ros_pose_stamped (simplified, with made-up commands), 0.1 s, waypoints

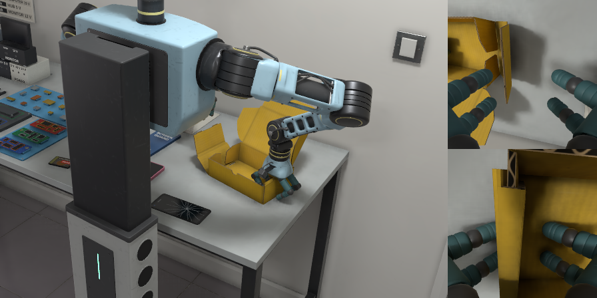R 350 -208 -3, 0 2 -100, 7 100 2, 37, tips 19 -27 111, 19 27 111, -19 27 111, -19 -27 111. L 395 106 136, -4 -34 -94, 14 93 -34, 60, tips 19 38 120, 19 -38 120, -19 -38 120, -19 38 120. Base. Camera -971 -872 986, 73 47 -50, 56 -83 5
right_pose: {position: {x: 0.3499, y: -0.2080, z: -0.0027}, orientation: {x: 0.034, y: 0.999, z: 0.012, w: 0.002}}
right_gripper: {position: 0.0375}
right_thumb: {thumb_x: 0.0186, thumb_y: -0.0268, thumb_z: 0.1111}
right_index: {index_x: 0.0186, index_y: 0.0268, index_z: 0.1111}
right_middle: {middle_x: -0.0186, middle_y: 0.0270, middle_z: 0.1112}
right_ring: {ring_x: -0.0186, ring_y: -0.0269, ring_z: 0.1113}
left_pose: {position: {x: 0.3953, y: 0.1055, z: 0.1363}, orientation: {x: -0.070, y: -0.982, z: 0.173, w: 0.009}}
left_gripper: {position: 0.0599}
left_thumb: {thumb_x: 0.0186, thumb_y: 0.0377, thumb_z: 0.1200}
left_index: {index_x: 0.0186, index_y: -0.0384, index_z: 0.1198}
left_middle: {middle_x: -0.0186, middle_y: -0.0382, middle_z: 0.1197}
left_ring: {ring_x: -0.0186, ring_y: 0.0376, ring_z: 0.1197}
base: {forward: 0.0000, left: 0.0000, turn_left: 0.000}

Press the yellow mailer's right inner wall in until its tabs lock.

right_pose: {position: {x: 0.3489, y: -0.2102, z: -0.0089}, orientation: {x: 0.040, y: 0.999, z: -0.002, w: -0.002}}
right_gripper: {position: 0.0448}
right_thumb: {thumb_x: 0.0186, thumb_y: -0.0256, thumb_z: 0.1101}
right_index: {index_x: 0.0186, index_y: 0.0344, index_z: 0.1147}
right_middle: {middle_x: -0.0186, middle_y: 0.0290, middle_z: 0.1123}
right_ring: {ring_x: -0.0186, ring_y: -0.0254, ring_z: 0.1104}
left_pose: {position: {x: 0.3965, y: 0.1048, z: 0.1356}, orientation: {x: -0.070, y: -0.983, z: 0.169, w: 0.010}}
left_gripper: {position: 0.0593}
left_thumb: {thumb_x: 0.0186, thumb_y: 0.0377, thumb_z: 0.1201}
left_index: {index_x: 0.0186, index_y: -0.0390, index_z: 0.1194}
left_middle: {middle_x: -0.0186, middle_y: -0.0389, middle_z: 0.1196}
left_ring: {ring_x: -0.0186, ring_y: 0.0379, ring_z: 0.1200}
base: {forward: 0.0000, left: -0.0001, turn_left: 0.000}
